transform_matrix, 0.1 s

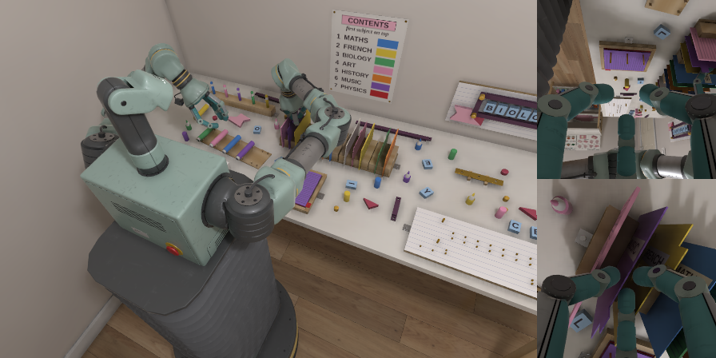R 634 -38 115, 24 0 -97, 0 -100 0, 16, tips 0 -16 146, 13 8 146, -14 8 147. L 381 108 272, 6 -57 -82, 82 50 -29, 29, tips 0 23 147, 19 -11 147, -20 -11 147. Base. Camera -271 -497 996, 52 37 -77, 46 -88 -10
right matrix: 0.971 -0.001 0.238 0.634 -0.001 -1.000 0.000 -0.038 0.238 0.000 -0.971 0.115; gripper: 0.016; thumb: 0.000 -0.016 0.146; index: 0.013 0.008 0.146; middle: -0.014 0.008 0.147
left matrix: -0.573 0.817 0.064 0.381 0.649 0.499 -0.574 0.108 -0.501 -0.287 -0.817 0.272; gripper: 0.029; thumb: 0.000 0.023 0.147; index: 0.019 -0.011 0.147; middle: -0.020 -0.011 0.147
base: 0.000 0.000 0.000

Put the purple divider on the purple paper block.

right matrix: 0.970 0.000 0.241 0.634 0.000 -1.000 0.000 -0.038 0.241 -0.001 -0.970 0.111; gripper: 0.015; thumb: 0.000 -0.016 0.147; index: 0.013 0.008 0.147; middle: -0.013 0.008 0.146
left matrix: -0.573 0.817 0.063 0.381 0.649 0.500 -0.574 0.109 -0.500 -0.288 -0.817 0.271; gripper: 0.030; index: 0.020 -0.011 0.147; middle: -0.020 -0.012 0.147
